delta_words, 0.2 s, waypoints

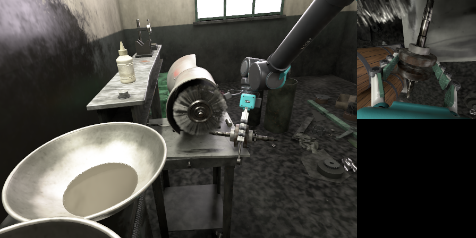R 214 452 702, -18 95 -27, 31 31 90, 91. Camera 1206, -3 46 89, 100 7 0

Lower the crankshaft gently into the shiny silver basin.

R right 10 up 18 near 49 tipaway 3 ccw 6 tipright 1 close 10
